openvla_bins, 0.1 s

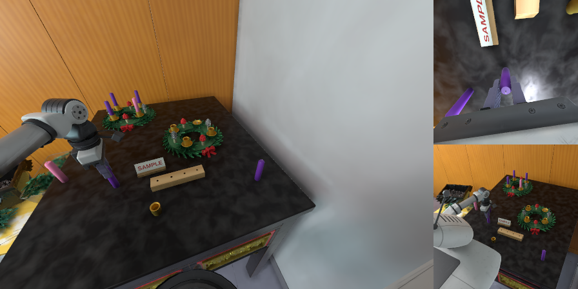R -377 94 511, 0 79 62, 49 54 -69, 21. Base. Head -18 38. Camera 470, 0 -79 -62

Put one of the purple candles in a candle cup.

128 118 121 128 128 128 42 128 128 128 128 128
